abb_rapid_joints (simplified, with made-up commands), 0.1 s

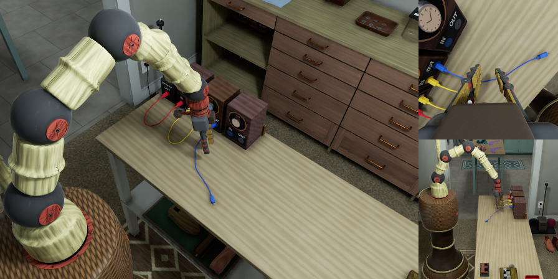R joints -17 24 33 90 -16 29 69, 596 133 88, 13 -11 -99, -62 -79 0, 37. Torso joints 316. Base. Camera 88 -568 1127, 39 52 -76, 83 -55 4
MoveAbsJ [-16.6,24.4,32.7,89.7,-16.3,29.0,68.5], v10, fine, tool0;
g_MoveTo 36.8;
Set_torso [315.6];
Set_base [0.0,0.0,0.0];

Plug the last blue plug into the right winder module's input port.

MoveAbsJ [-15.0,23.1,34.2,90.5,-17.8,29.4,78.4], v150, fine, tool0;
Set_base [0.1,0.1,0.0];
